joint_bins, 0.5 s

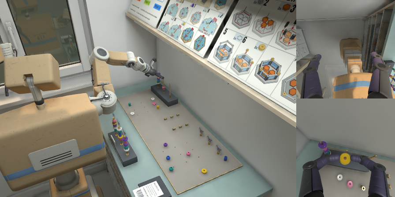R joints 119 5 112 94 19 2 -33, 372 -747 187, 15 -74 -66, -98 -20 0, 23, tips 0 -21 130, 0 18 131. L joints 157 -8 -143 78 -35 75 -88, 397 98 320, 0 0 -100, 0 -100 0, 126, tips 0 75 146, 0 -74 147. Torso joints 474. Base. Camera -953 -87 1001, 77 -32 -56, -42 -91 -5

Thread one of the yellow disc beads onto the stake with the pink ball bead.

126 139 126 114 130 131 127 16 128 128 128 128 128 128 128 128 128 128 128 128 128 255 128 128 128 128 128 128 128 128 128 128
